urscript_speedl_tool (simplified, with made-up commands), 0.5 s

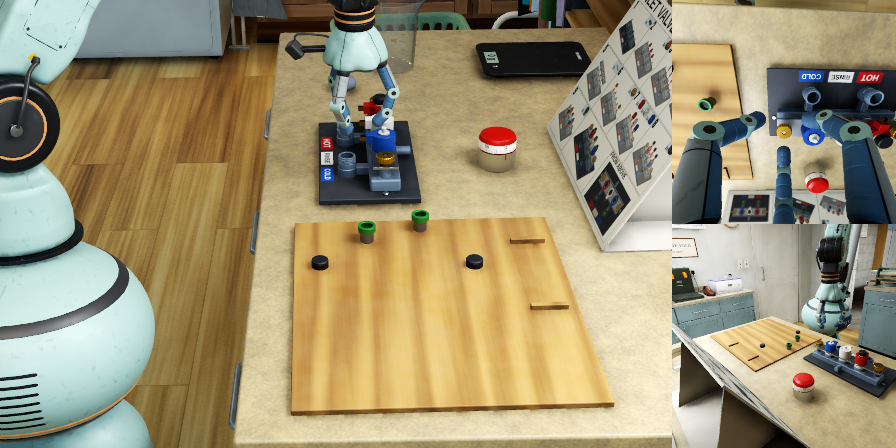R 19 700 1537, 1 100 1, 47 -1 88, 48, tips 0 -32 146, 27 16 146, -28 16 147. Base. Camera 1697, -1 50 87, 100 2 0

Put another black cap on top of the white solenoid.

speedl(in_tool([-0.066, -0.264, 0.031, 0.00, -0.01, 0.02]), a=5)
rq_move(168)
set_thumb([0.000, 0.000, 0.000])
set_index([0.000, 0.000, 0.000])
set_middle([0.000, 0.000, 0.000])
set_base([0.000, 0.000, 0.000])
